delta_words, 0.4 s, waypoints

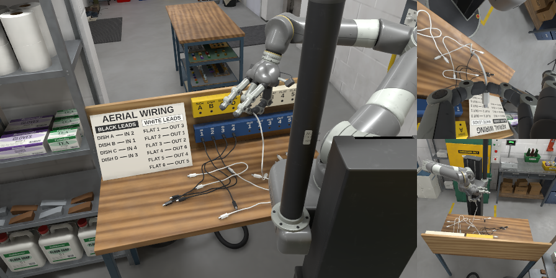R 118 557 891, -34 89 -30, -66 -46 -60, 0, tips 0 -14 158, 30 118 163, 0 10 160, -30 116 164. Base. Camera 944, -3 59 80, 100 4 0

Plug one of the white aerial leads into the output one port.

R right 7 up 123 away 27 tipnear 5 cw 18 tipleft 6 close 1t500503498i500500500m500495497 B500500500
